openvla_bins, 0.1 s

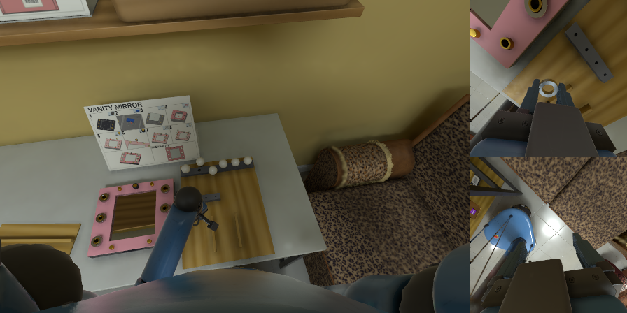R 511 494 595, 0 54 84, 90 37 -24, 94. L -150 236 798, -9 52 85, 71 -57 42, 37. Base. Camera 884, 0 -54 -84

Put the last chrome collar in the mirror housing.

128 128 128 128 128 128 255 109 131 125 129 126 128 0 128 128 128
